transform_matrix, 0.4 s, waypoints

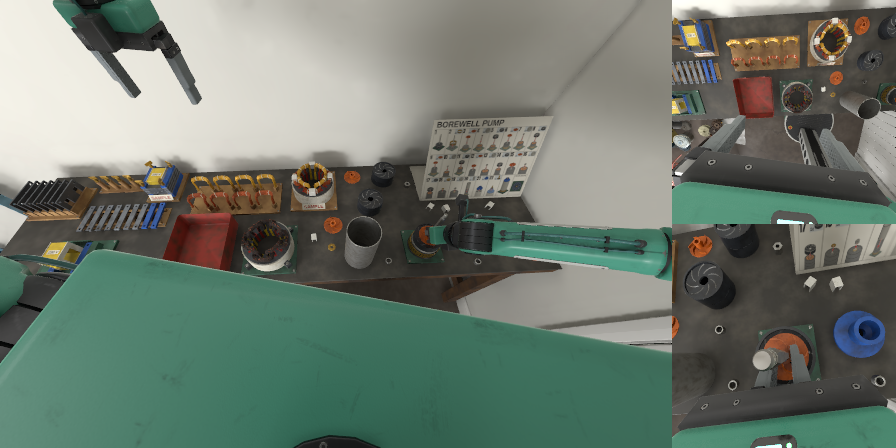R 510 -234 111, 49 14 -86, 27 -96 0, 19. L 460 385 525, 0 0 -100, 0 -100 0, 110. Base. Camera 121 12 750, 49 9 -86, 18 -98 0
right matrix: 0.827 0.274 0.491 0.510 0.236 -0.962 0.139 -0.234 0.510 0.000 -0.860 0.111; gripper: 0.019
left matrix: 1.000 0.001 -0.001 0.460 0.001 -1.000 -0.002 0.385 -0.001 0.002 -1.000 0.525; gripper: 0.110
base: 0.000 0.000 0.000

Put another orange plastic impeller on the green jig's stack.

right matrix: 0.828 0.274 0.490 0.510 0.236 -0.962 0.139 -0.235 0.509 0.000 -0.861 0.111; gripper: 0.030
left matrix: 1.000 0.001 0.000 0.460 0.001 -1.000 -0.002 0.385 0.000 0.002 -1.000 0.525
